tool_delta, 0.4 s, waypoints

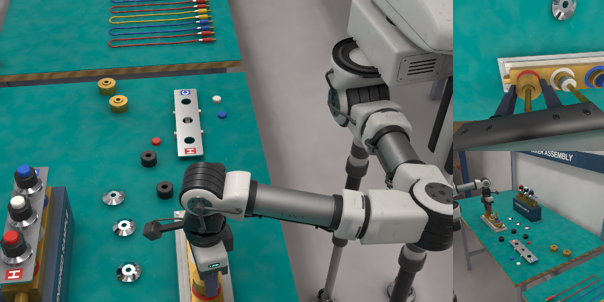R -34 882 639, 0 100 0, -28 0 96, 47. Base. Camera 959, 0 67 74, 100 0 0

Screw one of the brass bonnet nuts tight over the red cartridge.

R500499500500500519515 B500500500
